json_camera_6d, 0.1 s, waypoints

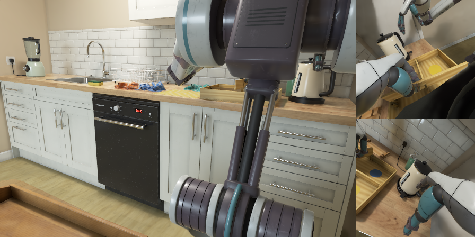R 653 -239 1079, -3 97 25, 48 -21 85, 119, tips 21 -14 152, 30 130 154, 6 130 155. L 390 -229 1344, -9 99 6, -89 -11 45, 2, tips 22 -45 153, 31 -66 154, 6 -68 154. Base. Camera 1128, 3 -97 -25
{"right": {"position": [0.653, -0.239, 1.079], "rotation": [-0.878, -0.144, 0.457, 0.478, -0.209, 0.853], "gripper": 0.119, "thumb": [0.021, -0.014, 0.152], "index": [0.030, 0.130, 0.154], "middle": [0.006, 0.130, 0.155]}, "left": {"position": [0.390, -0.229, 1.344], "rotation": [-0.449, 0.015, -0.893, -0.889, -0.111, 0.445], "gripper": 0.002, "thumb": [0.022, -0.045, 0.153], "index": [0.031, -0.066, 0.154], "middle": [0.006, -0.068, 0.154]}, "base": [0.000, 0.000, 0.000]}

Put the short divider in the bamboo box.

{"right": {"position": [0.653, -0.239, 1.079], "rotation": [-0.878, -0.144, 0.457, 0.478, -0.209, 0.853], "gripper": 0.119, "thumb": [0.021, -0.014, 0.152], "index": [0.030, 0.130, 0.154], "middle": [0.006, 0.130, 0.155]}, "left": {"position": [0.389, -0.226, 1.344], "rotation": [-0.434, 0.016, -0.901, -0.896, -0.114, 0.429], "gripper": 0.000, "thumb": [0.028, -0.073, 0.142], "index": [0.029, -0.046, 0.145], "middle": [0.007, -0.061, 0.150]}, "base": [0.000, 0.000, 0.000]}
